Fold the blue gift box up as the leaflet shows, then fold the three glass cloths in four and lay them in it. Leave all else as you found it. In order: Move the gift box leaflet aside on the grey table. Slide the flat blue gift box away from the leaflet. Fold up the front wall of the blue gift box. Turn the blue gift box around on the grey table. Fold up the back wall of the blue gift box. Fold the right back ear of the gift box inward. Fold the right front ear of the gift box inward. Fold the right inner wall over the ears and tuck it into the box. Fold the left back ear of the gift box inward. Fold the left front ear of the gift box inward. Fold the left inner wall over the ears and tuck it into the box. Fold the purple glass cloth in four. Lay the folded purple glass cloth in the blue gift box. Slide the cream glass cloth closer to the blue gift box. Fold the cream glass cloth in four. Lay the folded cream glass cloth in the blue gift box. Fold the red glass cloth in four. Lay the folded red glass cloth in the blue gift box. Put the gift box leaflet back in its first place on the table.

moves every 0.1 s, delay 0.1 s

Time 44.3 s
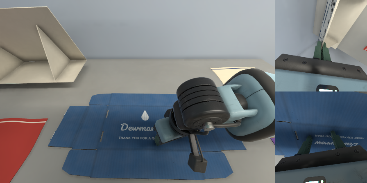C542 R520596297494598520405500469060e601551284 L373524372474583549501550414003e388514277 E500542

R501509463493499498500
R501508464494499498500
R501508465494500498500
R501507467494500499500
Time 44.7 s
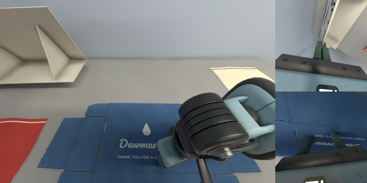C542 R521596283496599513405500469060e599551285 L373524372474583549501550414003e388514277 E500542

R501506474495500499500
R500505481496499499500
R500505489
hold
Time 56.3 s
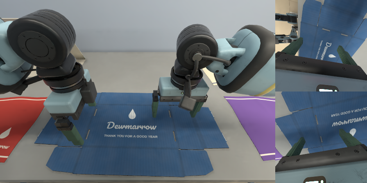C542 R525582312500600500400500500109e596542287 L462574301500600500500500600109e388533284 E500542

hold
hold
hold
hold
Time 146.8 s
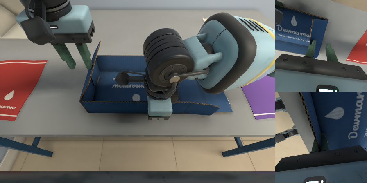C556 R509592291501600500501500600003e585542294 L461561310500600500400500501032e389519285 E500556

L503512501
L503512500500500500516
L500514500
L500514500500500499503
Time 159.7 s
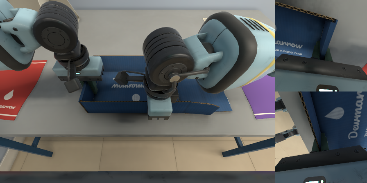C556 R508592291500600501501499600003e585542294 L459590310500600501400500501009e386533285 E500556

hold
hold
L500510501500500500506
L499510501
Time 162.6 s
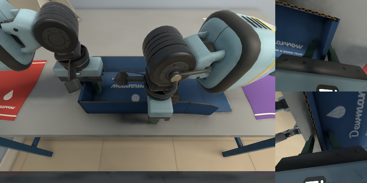C556 R508591289500600499501501600044e585542294 L459591310499600500400499501036e386534285 E500556

R500489499500500500507 L500481499500500500504
R501483499 L500472499e499485498
R501479499500500500504 L500466499500502500507e501480498
R501477499 L502464496500507500500
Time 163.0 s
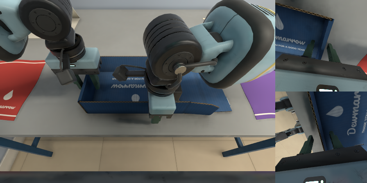C556 R509585289500600499501501600055e585539294 L459581310500600501400500501046e386530285 E500556

R501477499 L505468493500513500503
R504478499 L506477493500516500500
R507479498 L506486493500516500500
R509480498 L506494493500516500500
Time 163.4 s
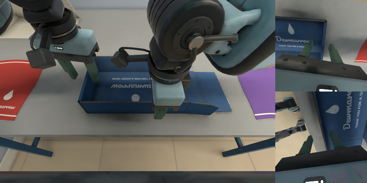C556 R510575289500600500501500600055e585534294 L461569307500600501402500521050e387523284 E500556

R511482497500500500492e511487495 L506498494500516500500
R515488496e517484492 L506500494499516500500
R519494494500500500483e521483489 L506500493500516500503
R522498494e523490488 L507500493500516500500
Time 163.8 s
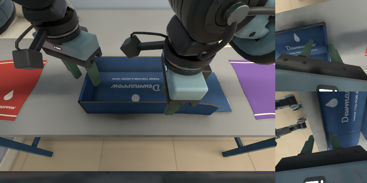C556 R516569287500600500501500600041e590528291 L464568304500600500410500544050e389523285 E500556

R522499493500500500492 L507500494500517500500
R522500493 L506500494500517500500
R522500494500500500491 L506501494500516500500
R522500494 L507500494500516500500
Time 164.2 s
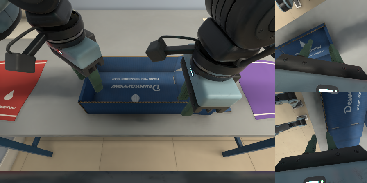C556 R525568284500600500501500600024e600526286 L466568302500600500424500565053e391524287 E500556

R521500493500500500491 L507500494500516500504
R522500493 L506500493500516500500e505499503
R522500494499500500495 L506500493500516500500e505498503
R522500494 L506499494500516500500e505499503
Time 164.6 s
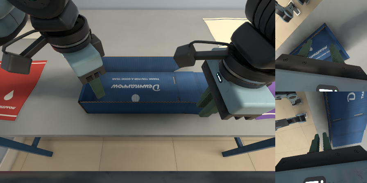C556 R535568281500600500501500600006e610528280 L469568299500600500443500582057e393525288 E500556

R521502494500500499495 L506500494500516500500e506500503
R517508495 L506500494500516500500
R513514496500500500500 L507500494500516500503
R509519498 L507500493500517500500
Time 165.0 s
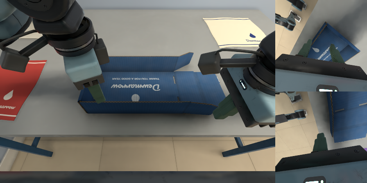C556 R543570278500600500501500600000e618530273 L472567296500600500465500594057e395524289 E500556

R505521500 L507501493500517500500
R503522501 L508503492500516500500
R502523502e502508497 L510507491500515500500
R499522505e500508500 L509517492500512500500
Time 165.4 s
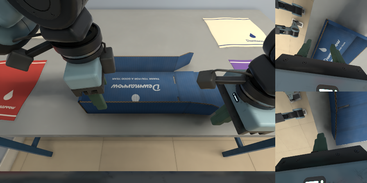C556 R545580278500600499501501600000e621535270 L475568292500600500489500599060e399525291 E500556

R496519507 L507525494500509500500
R495515508 L503524497500505500500
R496510506 L501519499
R498505502 L500510500
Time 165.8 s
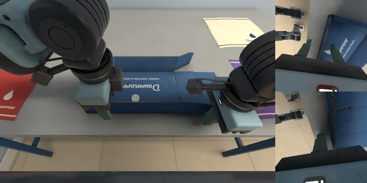C556 R544587281500600499501501600000e620539271 L478578290500600500501500600060e401530293 E500556

hold
hold
L500500500
L500501500500500500485
L500509501
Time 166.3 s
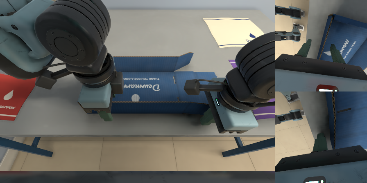C556 R544588281500600500501500600000e620540272 L478580290500600500501500600060e401532293 E500556

L500517502500500500471e499506500
L500521502
L500520503500500500483
L500517502
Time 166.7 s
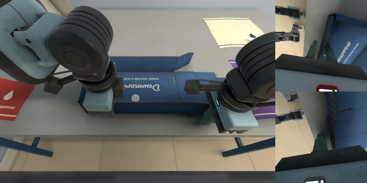C556 R544588281500600500501500600000e620540272 L478586291500600500501500600028e401535293 E500556

L500512501
L500506500
hold
hold
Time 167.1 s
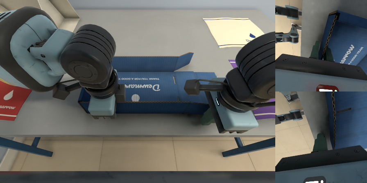C556 R544588281500600500501500600000e620540272 L478591291500600500501500600014e401538293 E500556

L500500500500500500486
hold
hold
hold
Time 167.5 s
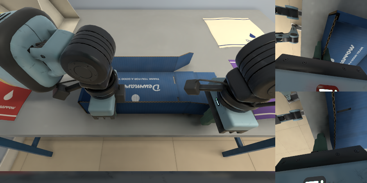C556 R544588281500600500501500600000e620540272 L478591291500600500501500600002e401538293 E500556

hold
hold
hold
L500501500
L500502500
L500503500
L500504500
R500500501
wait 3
R503500505
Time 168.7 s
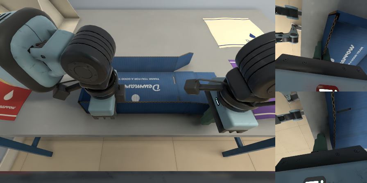C556 R544588282500600500501500600000e620540272 L478591291500600500501500600002e401538293 E500556

R506500512
R506500519
R505500523
R501500525
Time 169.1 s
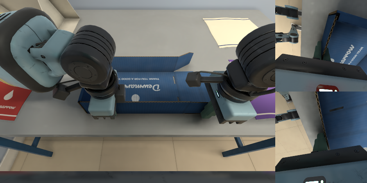C556 R546588288500600499501501600000e621540271 L478591291500600500501500600002e401538293 E500556

R497500525
R492500524 L500504500500500500500
R487500522
R482500519e483497516
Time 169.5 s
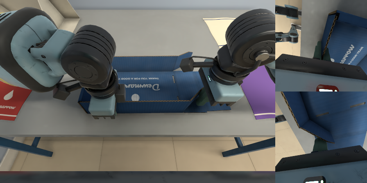C556 R544588298500600499501501600000e618541274 L478591292500600500500500600002e401538293 E500556

R479500515
R477500510
R476501505
R475500501
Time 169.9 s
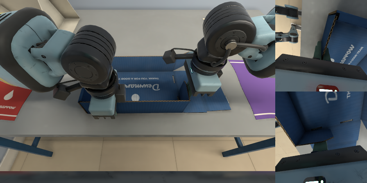C556 R535588304500600499501501600000e609540281 L478591292500600500500500600002e401538293 E500556

R475500496
R476500491
R479500487
R485500487
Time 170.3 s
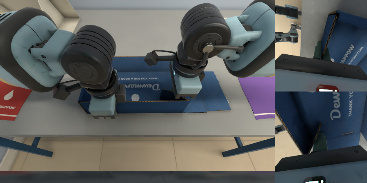C556 R524588301500600500501500600000e600541287 L478591292500600500500500600002e401538293 E500556

R491500490
hold
hold
R504496505
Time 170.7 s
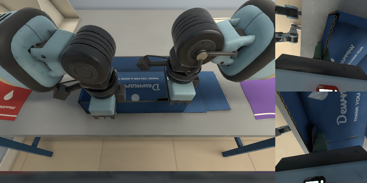C556 R521588298500600500501500600000e597541289 L478591292500600500500500600002e401538293 E500556

R508490510
R512484512
R515481512
R518478510e514486492
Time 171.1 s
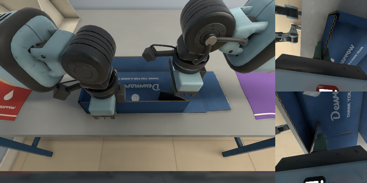C556 R525583302500600500501500600000e599539288 L478591292500600500500500600002e401538293 E500556

R518476507
R514475504
R511476504
R514480514
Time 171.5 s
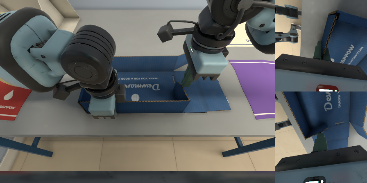C556 R531572305500600500501500600000e604533285 L478591292500600500500500600002e401538293 E500556

R518485526e507488494
R517492534e503485496
R514497538e498491500
R511500539
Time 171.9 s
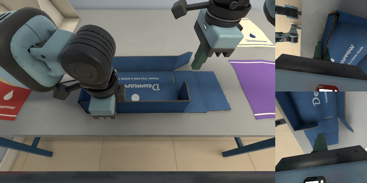C556 R539567316500600499501501600000e606528283 L478591292500600500500500600002e401538293 E500556

R511501540
R511502540
R510501539
R503503539
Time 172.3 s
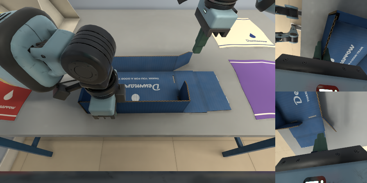C556 R544567334500600499501501600000e602528285 L478591291500600500500500600002e401538293 E500556

R495506538
R488511535
R485517530
R488527519
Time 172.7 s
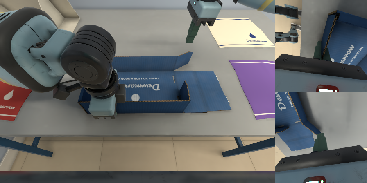C556 R541571349500600499501501600000e592529291 L478591291500600500500500600002e401538293 E500556

R493535506
R499538492
R503533485
R503519489
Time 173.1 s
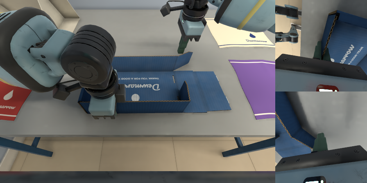C556 R539585350500600499501501600000e589535293 L478591291500600500500500600002e401538293 E500556

R500506496
R499501499
hold
R501500500
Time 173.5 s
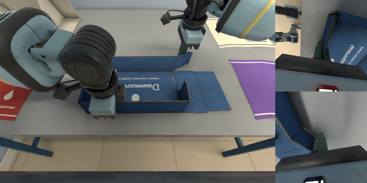C556 R540588348500600499501501600000e592538292 L478591291500600500500500600002e401538293 E500556

R505500497e506496497
R510500493
R513500487
R514501481
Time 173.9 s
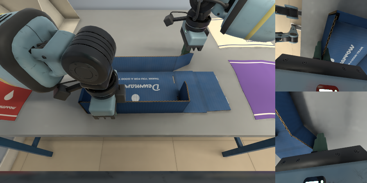C556 R542589346500600500501500600000e595537290 L478592292500600500500500600002e401538293 E500556

R512500478
R508500476
R502500475
R497500475
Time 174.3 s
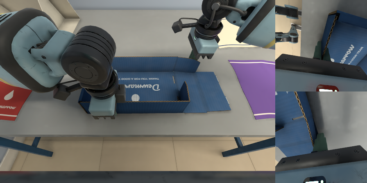C556 R547589335500600500501500600000e604538285 L478592292500600500501500600002e401538293 E500556

R492501476
R488501478
R482500481 L500504500
R479500485
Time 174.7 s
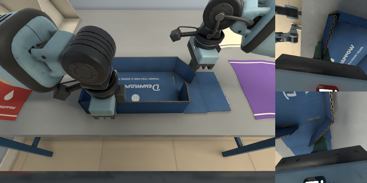C556 R543589325500600500501500600000e607538283 L478592292500600500501500600002e401538293 E500556

R476500490
R475500495
R474500499e481496511
R475500504
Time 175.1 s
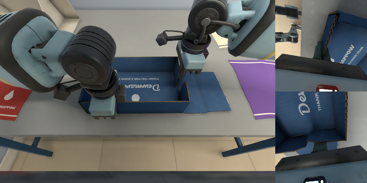C556 R532589321500600499501501600000e602539286 L478592292500600500501500600002e401538293 E500556

R477500510
R479501513
R485501513
R491500510
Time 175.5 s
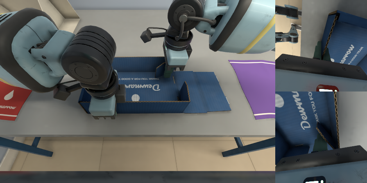C556 R522589326500600499501501600000e592538291 L478592292500600500501500600002e401538293 E500556

R496500506
R499499502
R504495496
R508490491
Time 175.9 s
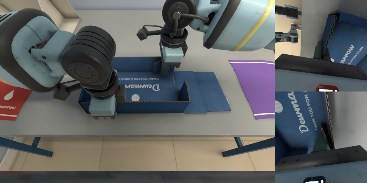C556 R521588327500600499501501600000e589538293 L478592291500600500501500600002e401538293 E500556

R513485489
R516481489
R517478491
R517476494
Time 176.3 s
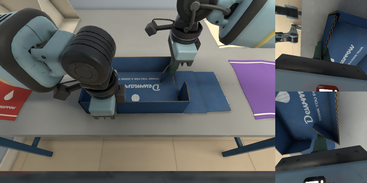C556 R527581323500600500501500600000e595535290 L478592292500600500501500600002e401538293 E500556

R514474497
R509475498
R500479498
R491484498
